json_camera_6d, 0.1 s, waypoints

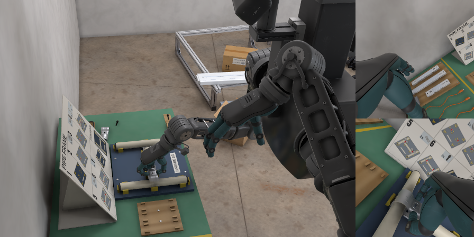R -94 207 1514, -3 79 61, -98 10 -19, 15, tips 17 25 107, 17 67 108, 6 45 63, -10 43 56. L 124 52 888, -3 82 58, 99 -7 15, 96, tips 15 12 123, 21 -106 124, 4 -106 125, -13 -107 122. Base. Camera 1848, 2 -82 -58
{"right": {"position": [-0.094, 0.207, 1.514], "rotation": [0.215, 0.601, -0.770, -0.976, 0.104, -0.191], "gripper": 0.015, "thumb": [0.017, 0.025, 0.107], "index": [0.017, 0.067, 0.108], "middle": [0.006, 0.045, 0.063], "ring": [-0.010, 0.043, 0.056]}, "left": {"position": [0.124, 0.052, 0.888], "rotation": [-0.167, -0.574, 0.802, 0.986, -0.075, 0.151], "gripper": 0.096, "thumb": [0.015, 0.012, 0.123], "index": [0.021, -0.106, 0.124], "middle": [0.004, -0.106, 0.125], "ring": [-0.013, -0.107, 0.122]}, "base": [0.000, 0.000, 0.000]}

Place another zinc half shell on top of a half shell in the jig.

{"right": {"position": [-0.094, 0.216, 1.521], "rotation": [0.215, 0.601, -0.770, -0.976, 0.105, -0.191], "gripper": 0.001, "thumb": [0.015, 0.027, 0.105], "index": [0.018, 0.061, 0.105], "middle": [0.006, 0.045, 0.063], "ring": [-0.010, 0.043, 0.056]}, "left": {"position": [0.124, 0.053, 0.888], "rotation": [-0.168, -0.572, 0.803, 0.985, -0.078, 0.151], "gripper": 0.096, "thumb": [0.015, 0.012, 0.123], "index": [0.021, -0.106, 0.124], "middle": [0.004, -0.106, 0.125], "ring": [-0.013, -0.107, 0.122]}, "base": [0.000, 0.000, 0.000]}
